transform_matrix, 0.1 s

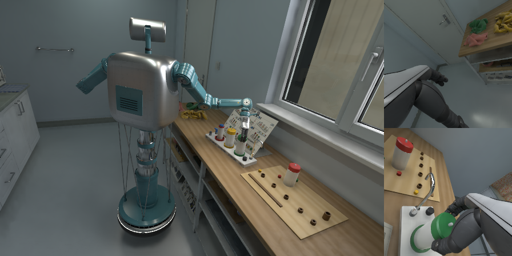R 179 -621 154, 0 0 -100, -99 -12 0, 59, tips 16 9 124, 24 82 125, 6 83 126. L 329 482 281, 0 0 -100, -100 0 0, 96, tips 15 12 123, 21 -106 124, 4 -106 125. Base. Camera -1023 -697 741, 85 31 -43, 38 -92 8
right matrix: 0.124 -0.992 0.003 0.179 -0.992 -0.124 0.003 -0.621 -0.003 -0.003 -1.000 0.154; gripper: 0.059; thumb: 0.016 0.009 0.124; index: 0.024 0.082 0.125; middle: 0.006 0.083 0.126
left matrix: 0.000 -1.000 0.000 0.329 -1.000 0.000 0.000 0.482 0.000 0.000 -1.000 0.281; gripper: 0.096; thumb: 0.015 0.012 0.123; index: 0.021 -0.106 0.124; middle: 0.004 -0.106 0.125
base: 0.000 0.000 0.000

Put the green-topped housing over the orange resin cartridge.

right matrix: 0.546 -0.838 0.001 0.179 -0.838 -0.546 0.003 -0.621 -0.002 -0.003 -1.000 0.153; gripper: 0.068; thumb: 0.015 0.005 0.124; index: 0.024 0.087 0.125; middle: 0.006 0.088 0.126
left matrix: 0.000 -1.000 -0.001 0.329 -1.000 0.000 0.000 0.482 0.000 0.001 -1.000 0.281
